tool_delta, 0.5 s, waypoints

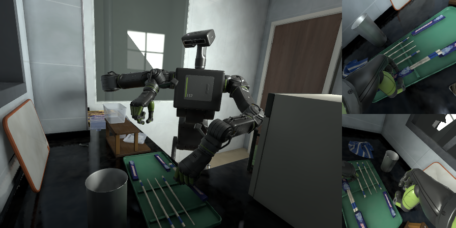R -88 200 642, 7 99 -15, -50 -9 -86, 7, tips 17 32 106, 18 63 108, 7 44 74, -10 40 66, -21 39 59. L 87 374 539, 6 99 15, 90 -12 43, 8, tips 18 -30 107, 18 -63 108, 6 -44 67, -10 -42 59, -22 -40 53. Base. Camera 1214, 2 23 97, 100 -7 0

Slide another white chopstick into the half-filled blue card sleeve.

R500500500500499499501t500499502i499502503m500500500r500500499l500500500 L499499511500500500492t500497498i501505498m500500500r500500500l500499500 B500500500
